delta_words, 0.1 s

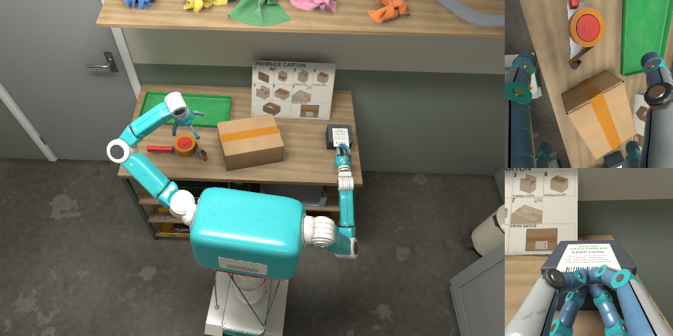R 440 1568 1131, 4 -1 100, 69 72 -2, 0, tips 0 -6 122, 7 0 122, 0 5 123, -6 0 123. L -273 1306 1058, 6 95 32, -59 -23 78, 126, tips 0 73 124, 73 0 123, 0 -73 123, -73 0 123. Base. Camera 1642, 0 84 54, 100 0 0

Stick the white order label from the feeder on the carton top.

R up 1 near 2 tipaway 0t500519486i473500478m500471475r531500474 L right 0i500500500m500500500 B500500500
